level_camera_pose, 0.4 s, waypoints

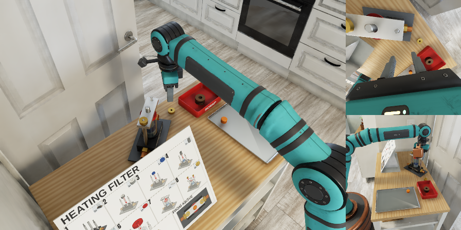R -14 697 716, 0 100 -1, -15 1 99, 42. Camera 893, 0 75 66, 100 0 0
R496674429500600499485501599042

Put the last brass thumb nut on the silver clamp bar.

R498685441501600500415501553042
